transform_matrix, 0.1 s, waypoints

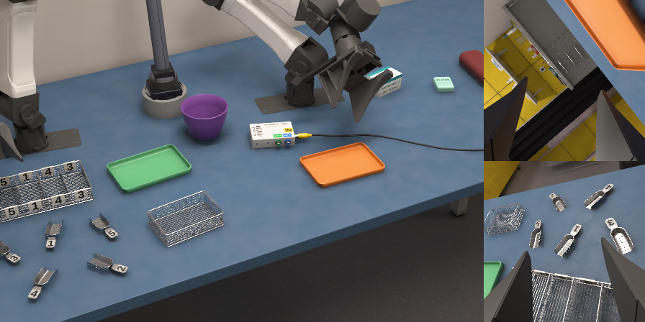R 299 -357 938, 77 50 -40, 45 -87 -21, 75. L 280 314 923, 92 -14 -36, -13 76 -64, 75. Camera 1533 -267 1792, -78 23 -59, 28 96 -1
right matrix: 0.451 0.453 0.769 0.299 0.017 -0.866 0.500 -0.357 0.892 -0.213 -0.398 0.938; gripper: 0.075
left matrix: -0.366 -0.134 0.921 0.280 -0.636 0.759 -0.142 0.314 -0.680 -0.638 -0.363 0.923; gripper: 0.075

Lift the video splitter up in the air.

right gripper: 0.072
